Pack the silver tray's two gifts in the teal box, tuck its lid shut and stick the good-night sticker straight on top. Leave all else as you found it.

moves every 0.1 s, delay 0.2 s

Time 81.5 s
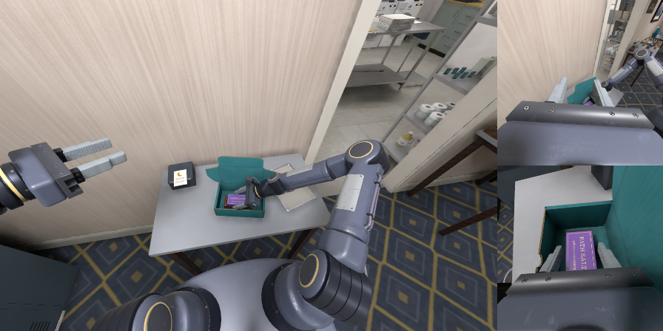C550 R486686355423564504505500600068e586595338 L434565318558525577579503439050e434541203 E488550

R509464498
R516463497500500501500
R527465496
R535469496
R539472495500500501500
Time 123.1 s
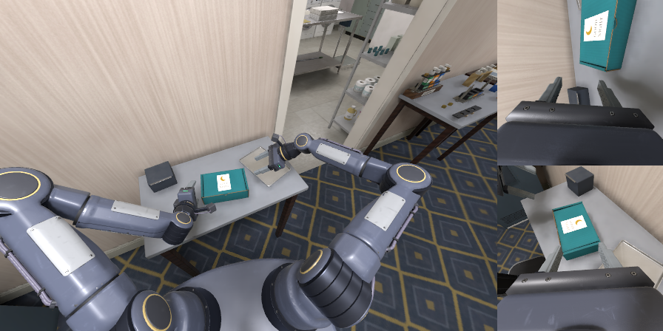C550 R509654380422562504504500600070e608602322 L447655349492553584505585447070e392574293 E488550

hold
hold
hold
hold
hold
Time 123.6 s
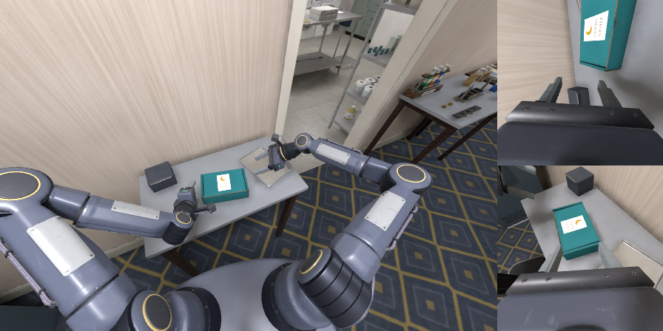C550 R509654380422562504504500600070e608602322 L447655349492553584505585447070e392574293 E488550

done
